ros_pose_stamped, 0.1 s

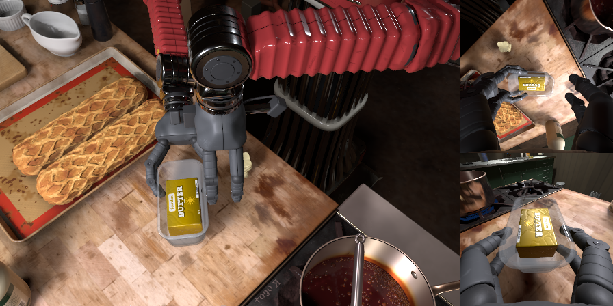R 654 123 68, 58 70 -41, 77 -64 0, 76, tips 18 -46 146, 18 46 146, -18 42 146, -18 -42 146. L 630 204 222, 1 0 -100, 61 79 0, 105, tips 19 61 147, 18 -60 147, -18 -60 147, -18 61 147. Camera 890 488 810, -40 -40 -82, -72 70 1
right_pose: {position: {x: 0.6537, y: 0.1231, z: 0.0675}, orientation: {x: -0.760, y: -0.356, z: -0.491, w: 0.233}}
right_gripper: {position: 0.0761}
right_thumb: {thumb_x: 0.0183, thumb_y: -0.0464, thumb_z: 0.1462}
right_index: {index_x: 0.0184, index_y: 0.0457, index_z: 0.1464}
right_middle: {middle_x: -0.0184, middle_y: 0.0424, middle_z: 0.1465}
right_ring: {ring_x: -0.0184, ring_y: -0.0423, ring_z: 0.1461}
left_pose: {position: {x: 0.6296, y: 0.2043, z: 0.2224}, orientation: {x: 0.322, y: 0.947, z: 0.001, w: 0.004}}
left_gripper: {position: 0.1051}
left_thumb: {thumb_x: 0.0187, thumb_y: 0.0608, thumb_z: 0.1465}
left_index: {index_x: 0.0184, index_y: -0.0603, index_z: 0.1469}
left_middle: {middle_x: -0.0184, middle_y: -0.0599, middle_z: 0.1469}
left_ring: {ring_x: -0.0184, ring_y: 0.0609, ring_z: 0.1468}

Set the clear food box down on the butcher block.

right_pose: {position: {x: 0.6533, y: 0.1217, z: 0.0439}, orientation: {x: -0.760, y: -0.356, z: -0.492, w: 0.233}}
right_gripper: {position: 0.0611}
right_thumb: {thumb_x: 0.0183, thumb_y: -0.0340, thumb_z: 0.1456}
right_index: {index_x: 0.0184, index_y: 0.0196, index_z: 0.1424}
right_middle: {middle_x: -0.0184, middle_y: 0.0171, middle_z: 0.1416}
right_ring: {ring_x: -0.0184, ring_y: -0.0167, ring_z: 0.1414}
left_pose: {position: {x: 0.6214, y: 0.2133, z: 0.2267}, orientation: {x: 0.322, y: 0.947, z: -0.001, w: 0.000}}
left_thumb: {thumb_x: 0.0187, thumb_y: 0.0614, thumb_z: 0.1466}
left_index: {index_x: 0.0184, index_y: -0.0604, index_z: 0.1463}
left_middle: {middle_x: -0.0184, middle_y: -0.0600, middle_z: 0.1470}
left_ring: {ring_x: -0.0184, ring_y: 0.0610, ring_z: 0.1464}
